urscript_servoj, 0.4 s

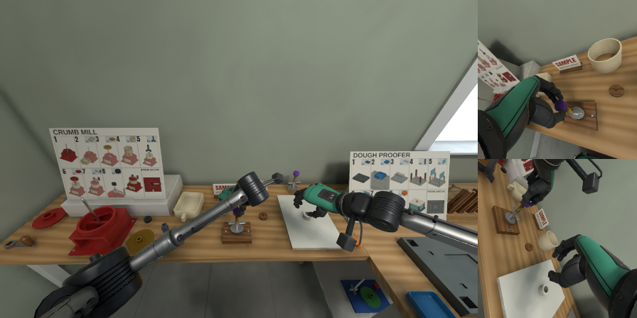R joints 27 81 -42 127 48 -29 11, 463 -226 173, 38 -1 -93, 69 67 28, 29, tips 15 25 124, 24 69 125, 7 69 126, -9 40 66, -21 39 59. L joints 48 9 -59 96 5 -109 83, 488 1 142, 1 0 -100, -86 -51 -1, 21, tips 15 -28 124, 24 -65 125, 6 -64 125, -10 -42 56, -22 -41 51. Torso joints 318. Base. Camera 114 -1 595, 84 -1 -54, -1 -100 0
servoj([0.4736, 1.4058, -0.7340, 2.2093, 0.8411, -0.5093, 0.1976]) # right
rq_move(178) # right
set_thumb([0.015, 0.025, 0.124]) # right
set_index([0.024, 0.069, 0.125]) # right
set_middle([0.007, 0.069, 0.126]) # right
set_ring([-0.009, 0.040, 0.066]) # right
set_little([-0.021, 0.039, 0.059]) # right
servoj([0.8360, 0.1553, -1.0309, 1.6794, 0.0854, -1.9102, 1.4493]) # left
rq_move(199) # left
set_thumb([0.015, -0.028, 0.124]) # left
set_index([0.024, -0.065, 0.125]) # left
set_middle([0.006, -0.064, 0.125]) # left
set_ring([-0.010, -0.042, 0.056]) # left
set_little([-0.022, -0.041, 0.051]) # left
set_torso([0.318])
set_base([0.000, 0.000, 0.0000])

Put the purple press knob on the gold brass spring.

servoj([0.4711, 1.4098, -0.7330, 2.2132, 0.8373, -0.5074, 0.2030]) # right
set_thumb([0.015, 0.024, 0.124]) # right
set_index([0.024, 0.068, 0.125]) # right
set_middle([0.007, 0.070, 0.126]) # right
set_ring([-0.010, 0.040, 0.065]) # right
set_little([-0.022, 0.040, 0.059]) # right
servoj([0.8294, 0.1574, -1.0360, 1.6768, 0.0834, -1.9044, 1.4523]) # left
rq_move(242) # left
set_thumb([0.016, -0.036, 0.122]) # left
set_index([0.024, -0.060, 0.124]) # left
set_middle([0.006, -0.060, 0.124]) # left
set_little([-0.021, -0.041, 0.051]) # left
set_base([0.000, 0.000, 0.0001])
